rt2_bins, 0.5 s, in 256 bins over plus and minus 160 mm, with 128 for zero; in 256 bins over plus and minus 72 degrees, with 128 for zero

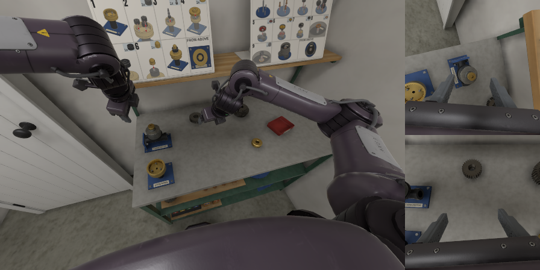R 548 -143 1069, 52 9 -85, 17 -98 0, 92. L 569 170 1154, 42 16 -89, 89 -28 37, 65. Base. Head -12 51. Camera 131 -16 1495, 61 -13 -78, -21 -98 0

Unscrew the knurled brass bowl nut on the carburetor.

0 128 128 128 128 128 128 42 136 118 105 138 126 94 105 128 128 128 128 128
